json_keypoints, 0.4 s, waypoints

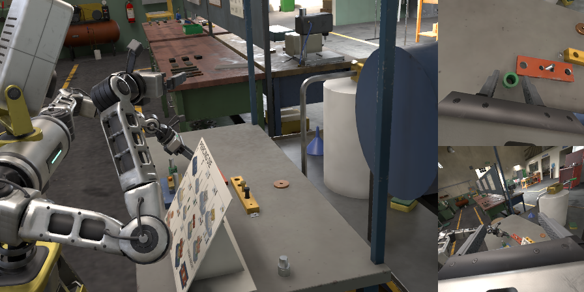R 362 86 476, 38 92 -7, 92 -38 -4, 110. L 402 595 49, 66 9 -74, 14 -99 0, 49. Base. Camera 464 -978 703, 2 93 -37, 99 -6 -9
{"right": {"points": [316.4, -24.5, 484.4, 301.5, 111.0, 478.8, 421.7, 61.6, 473.1]}, "left": {"points": [322.6, 584.3, 137.9, 406.6, 560.9, 48.6, 397.2, 629.2, 48.5]}, "base": [0.0, 0.0, 0.000]}

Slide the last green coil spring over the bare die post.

{"left": {"points": [323.3, 583.9, 137.7, 404.0, 579.9, 47.8, 400.0, 608.6, 47.7]}, "base": [0.0, -0.1, 0.000]}
